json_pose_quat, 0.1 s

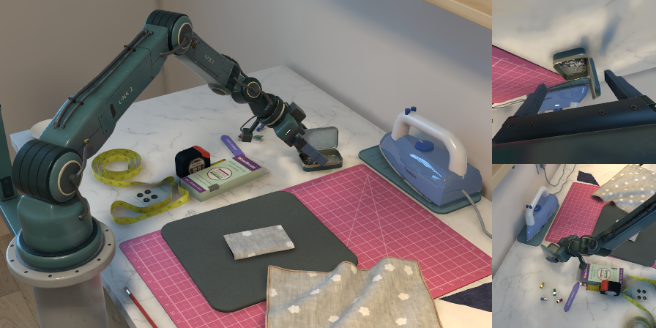R 652 229 50, 66 -22 -72, 31 95 0, 110. Camera -251 -1115 968, 41 76 -51, 87 -49 -2
{"arm": {"position": [0.652, 0.229, 0.050], "rotation": [0.371, 0.147, 0.915, -0.062], "gripper": 0.110}}

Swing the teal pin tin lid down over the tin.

{"arm": {"position": [0.643, 0.256, 0.061], "gripper": 0.073}}
